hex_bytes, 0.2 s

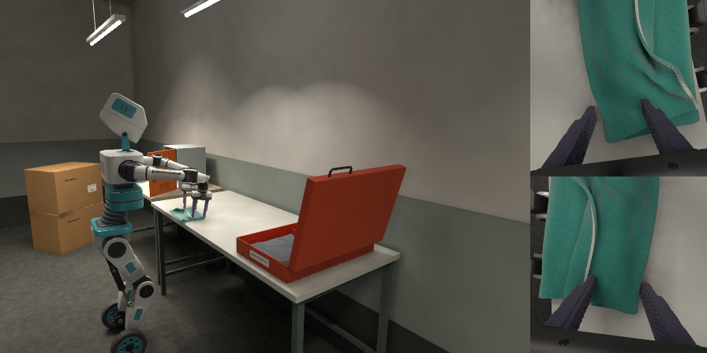R -441 686 2176, -19 98 5, 87 14 48, 68. L -535 686 2345, -6 98 -19, -87 -14 -48, 68. Base. Camera 1512, 0 19 98, 100 -1 0

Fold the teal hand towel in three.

800800800800800800771800800800800800800770800800800
